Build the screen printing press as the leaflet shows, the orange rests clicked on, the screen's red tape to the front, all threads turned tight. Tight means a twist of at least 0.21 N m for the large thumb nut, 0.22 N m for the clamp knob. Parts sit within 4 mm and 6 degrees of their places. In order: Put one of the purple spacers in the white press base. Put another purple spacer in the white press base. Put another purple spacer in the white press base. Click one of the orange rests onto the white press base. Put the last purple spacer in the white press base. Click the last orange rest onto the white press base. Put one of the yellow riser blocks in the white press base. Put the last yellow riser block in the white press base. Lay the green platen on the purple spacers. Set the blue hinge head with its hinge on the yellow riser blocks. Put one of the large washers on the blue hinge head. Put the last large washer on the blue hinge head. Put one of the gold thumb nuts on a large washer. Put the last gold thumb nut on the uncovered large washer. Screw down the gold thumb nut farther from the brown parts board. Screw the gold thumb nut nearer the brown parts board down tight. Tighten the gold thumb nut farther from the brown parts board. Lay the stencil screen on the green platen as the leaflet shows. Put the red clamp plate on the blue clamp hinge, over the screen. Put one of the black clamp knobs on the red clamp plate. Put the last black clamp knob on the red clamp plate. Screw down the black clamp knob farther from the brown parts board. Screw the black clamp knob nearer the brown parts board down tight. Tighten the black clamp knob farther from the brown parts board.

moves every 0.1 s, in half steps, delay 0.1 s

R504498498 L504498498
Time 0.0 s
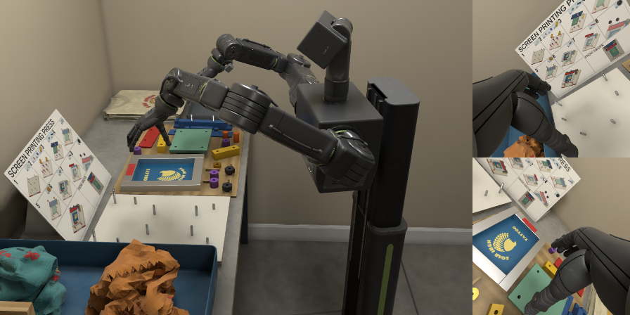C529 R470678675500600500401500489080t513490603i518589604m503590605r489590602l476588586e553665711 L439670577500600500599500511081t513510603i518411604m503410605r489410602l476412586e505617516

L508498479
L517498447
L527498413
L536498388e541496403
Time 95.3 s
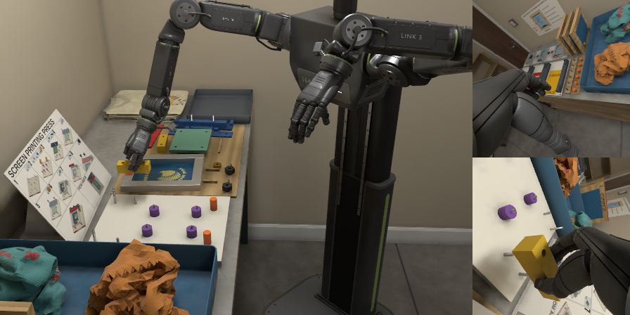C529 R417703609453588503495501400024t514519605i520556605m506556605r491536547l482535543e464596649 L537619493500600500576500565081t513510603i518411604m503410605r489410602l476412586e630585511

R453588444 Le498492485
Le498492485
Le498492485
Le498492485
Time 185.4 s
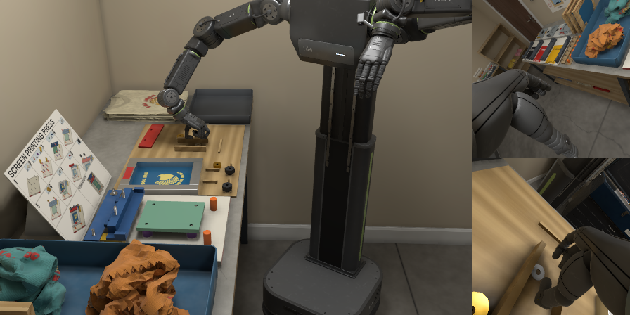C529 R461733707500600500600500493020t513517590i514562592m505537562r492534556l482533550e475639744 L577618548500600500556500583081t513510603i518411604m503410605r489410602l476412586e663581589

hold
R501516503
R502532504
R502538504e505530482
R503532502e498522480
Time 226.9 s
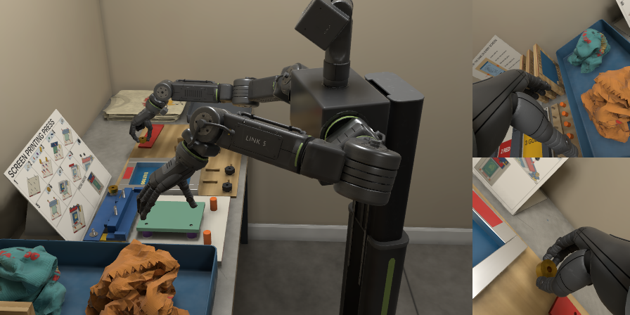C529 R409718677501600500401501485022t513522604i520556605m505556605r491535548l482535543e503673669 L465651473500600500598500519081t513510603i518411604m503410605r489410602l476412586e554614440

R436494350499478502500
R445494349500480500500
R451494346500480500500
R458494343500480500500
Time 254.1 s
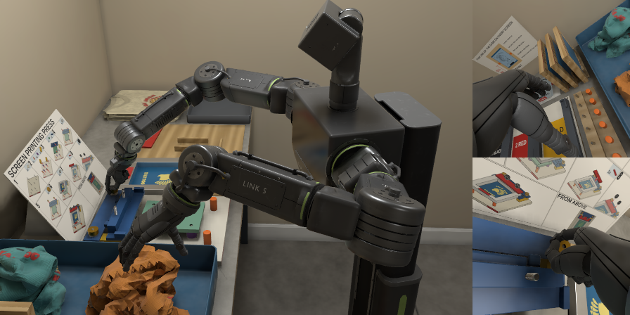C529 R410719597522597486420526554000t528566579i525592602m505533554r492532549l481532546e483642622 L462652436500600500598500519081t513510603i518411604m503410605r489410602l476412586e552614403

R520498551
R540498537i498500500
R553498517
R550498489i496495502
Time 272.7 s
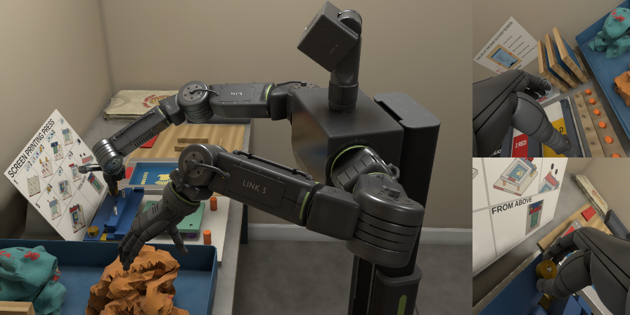C529 R401722604501600500481500598025t511519604i520556606m505558606r491536547l482535543e473648603 L463651436500600500598500519081t513510603i518411604m503410605r489410602l476412586e552614404

R503498499500462500500t500493500i499509499m500508499r500499503l500500502
R502498501498432499500t501495500i499510499m500509499l500499503
R502498501498404499500i500507499m500505499r500499506l500498505e534470576
R504498500497390501500i500502500m500501500r500500504
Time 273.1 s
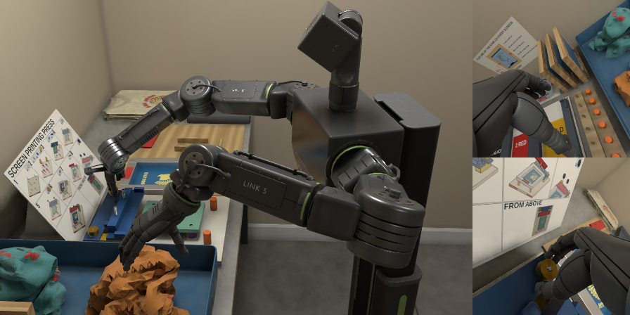C529 R401722604501600501454500589040t512514604i519566605m505566605r492535549l482534545e476645612 L463651436500600500598500519081t513510603i518411604m503410605r489410602l476412586e552614403

R504498500497384501500i501499500r500500502l500500502e551496587
R504498500497384501500r500500502l501500501
R504498500497386501500l501500501e542504560
R502498501497388501500
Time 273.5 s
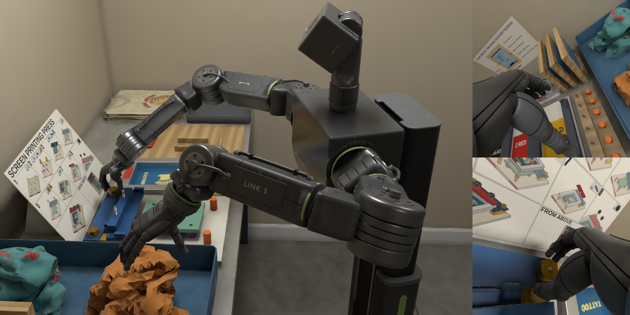C529 R402722604502600501412501548040t512513604i520566605m505566605r492535553l482533548e483644622 L463651436500600500598500519081t513510603i518411604m503410605r489410602l476412586e552615404

R503498502497394501500r500500501l500500501
R502498504498400503500l500500501
R499494502498408503500
R498494503497430505500r500499501
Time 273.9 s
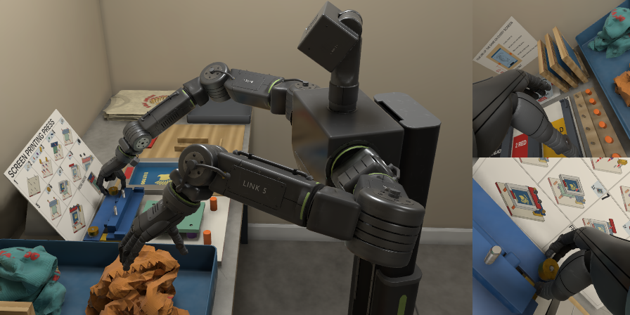C529 R402723603503600501402503478040t512514604i520566605m505566605r492534555l482533550e488646629 L463651436500600500598500519081t513510603i518411604m503410605r489410602l476412586e552614404

hold
R500498500498484503500
hold
hold
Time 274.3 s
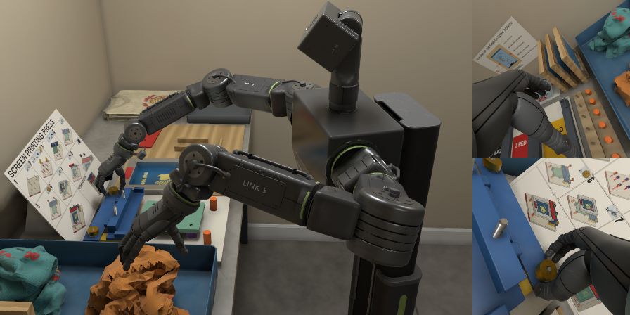C529 R401722604501600500410501456040t512513604i520566605m505566605r492534555l482533550e489650629 L463651436500600500598500519081t513510603i518411604m503410605r489410602l476412586e552614404

hold
R503496499t500504500i500496500m500496500
Rt500505500i500495500m500495500
R504496500499498502500m500495500
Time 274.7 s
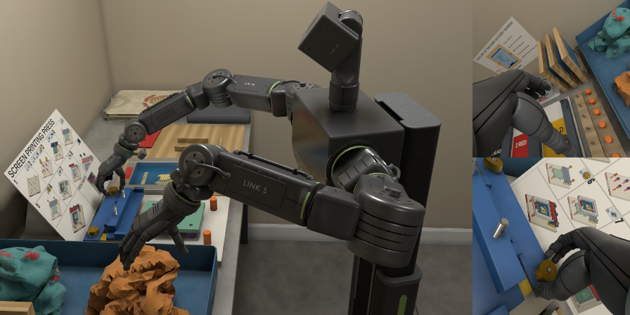C529 R401722604501600500410501456034t512516604i520563605m505563605r492534556l482533550e489650629 L463651436500600500598500519081t513510603i518411604m503410605r489410602l476412586e552614404

Rt500504500i500496500m500495500
Rt500504500i500496500m500495500
R503498499t500504500i500496500m500495500
Rt500504500i500496500m501500500
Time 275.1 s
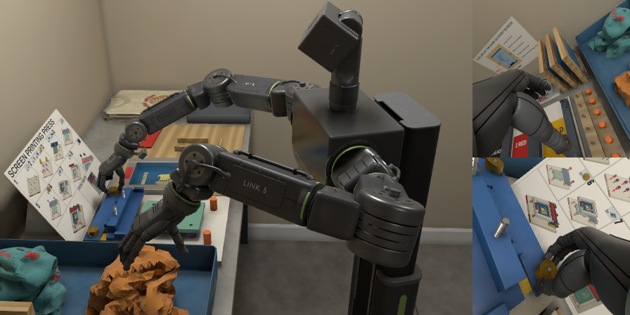C529 R402722604500600500411500455026t513519604i520558605m505558605r492534556l482533550e489650630 L463651436500600500598500519081t513510603i518411604m503410605r489410602l476412586e552614404

Rt500499500i500496500m500501500
Rt500502499i499500500m500498499
Rt501512497i499496499m499493498r500500499l500500499
Rt502520495i499492498m500490497r500500497l500500498
Rt502520495l501500498
R501498498502510501500t502520494i499491497m500490496r500500497l501501498
R501498498502528501500i498490497l501501498
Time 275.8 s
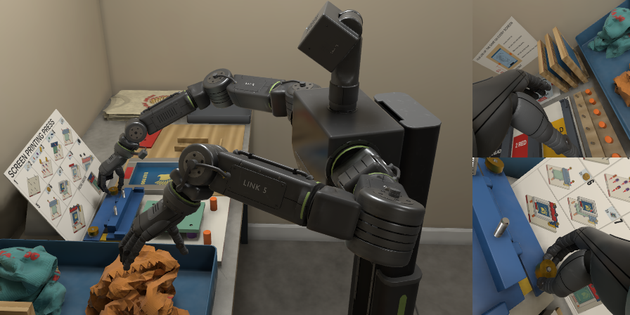C529 R402722604500600500411500455022t512522604i521556605m506557605r492533553l482533548e489650630 L463651436500600500598500519081t513510603i518411604m503410605r489410602l476412586e552614404

R501498498502542501500t503521493m499489496r500500498l500500498
R501498498500550500500t504522493i498490497r500500498l500500498
R501498498500552500500t506524492i498490497m499488496r500500498
R502500501500552500500t507527490i498489497m499486495r500500498l500500498
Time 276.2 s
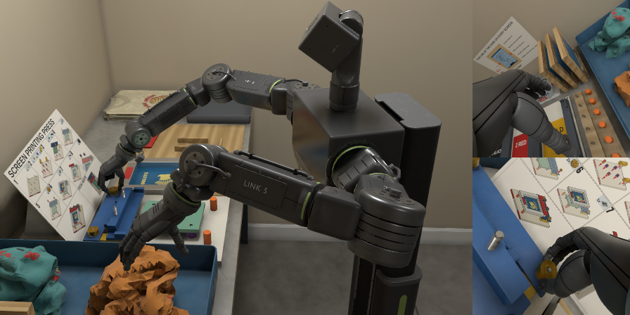C529 R402722603500600500402500481021t510522604i520554605m505557605r492533550l482534545e488645629 L463651436500600500598500519081t513510603i518411604m503410605r489410602l476412586e552614404

R501498503500554500500r500501498
R501498503499554502500t507526490l500501498
R502498504499554502500m500485494
R502498504500554500500
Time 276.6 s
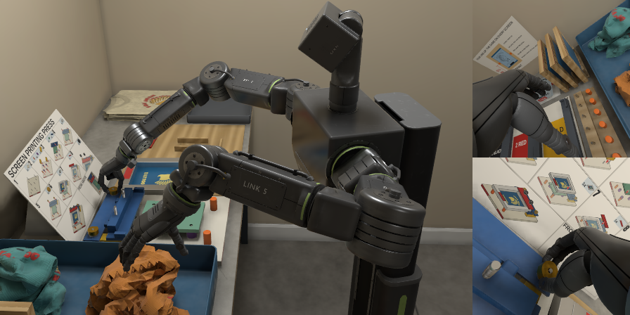C529 R401722603500600500401500512020t510523604i520553605m505557606r492534548l482534543e487644627 L463651436500600500598500519081t513510603i518411604m503410605r489410602l476412586e552614404

R502498504500554500500t508525491r500501499e480496475
R502500504500554500500
R504500505500548500500t510525490
R504500505500538500500
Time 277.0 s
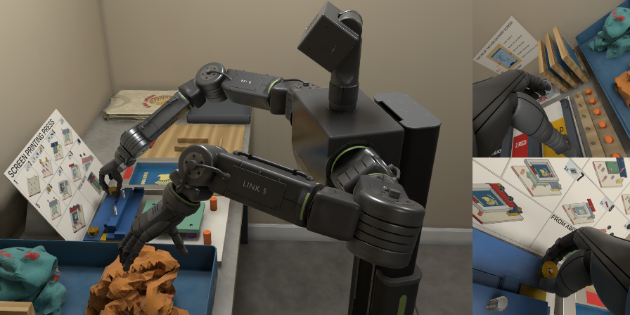C529 R401722603499600500409499541019t509523604i520552605m506558606r492535547l482535543e484643624 L463651436500600500598500519081t513510603i518411604m503410605r489410602l476412586e552614404

R506500506501528498500
R506498506501522498500t511525490i498492497m498483493r499501499
R503498502500498500500
hold
